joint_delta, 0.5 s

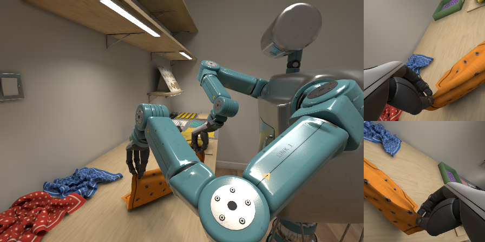R joints 119 4 -113 125 79 -94 156, 373 -50 932, -2 1 -100, 81 -59 -2, 0, tips 16 43 122, 21 57 124, 4 58 124. L joints 59 39 -43 106 55 -80 14, 544 169 932, -2 1 -100, -83 56 2, 0, tips 16 -41 123, 21 -56 125, 4 -55 124. Torso joints 269. Base. Camera 308 655 1220, 20 -96 -22, -98 -20 1

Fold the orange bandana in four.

R464474494497486512535499t500506498i500496499m500499500 L466529498523502504499501t500493498i499508497m500502499 B500500500
